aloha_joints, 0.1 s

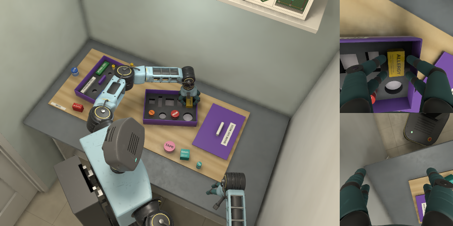R joints 77 68 -70 127 -89 99 130, 380 -238 201, 0 0 -100, -33 95 0, 112, tips 19 -66 131, 19 66 131, -19 66 131, -19 -66 131. L joints 70 49 -79 74 -101 76 -9, 570 316 58, 10 -6 -99, 83 -54 11, 37, tips 19 27 130, 19 -27 131, -19 -27 131, -19 27 130. Torso joints 700. Base. Camera -50 -452 1555, 28 43 -86, 87 -50 3
[1.216, 0.859, -1.374, 1.288, -1.761, 1.319, -0.159, 0.33, 0.019, 0.027, 0.130, 0.019, -0.027, 0.131, -0.019, -0.027, 0.131, -0.019, 0.027, 0.130, 1.350, 1.183, -1.217, 2.221, -1.548, 1.736, 2.263, 1.00, 0.019, -0.066, 0.131, 0.019, 0.066, 0.131, -0.019, 0.066, 0.131, -0.019, -0.066, 0.131, 0.700, 0.000, 0.000, 0.000]

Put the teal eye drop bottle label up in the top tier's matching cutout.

[1.228, 0.865, -1.370, 1.299, -1.758, 1.334, -0.155, 0.35, 0.019, 0.027, 0.130, 0.019, -0.028, 0.131, -0.019, -0.028, 0.131, -0.019, 0.028, 0.131, 1.350, 1.183, -1.217, 2.221, -1.548, 1.736, 2.263, 1.00, 0.019, -0.066, 0.131, 0.019, 0.066, 0.131, -0.019, 0.066, 0.131, -0.019, -0.066, 0.131, 0.700, 0.000, 0.000, 0.000]
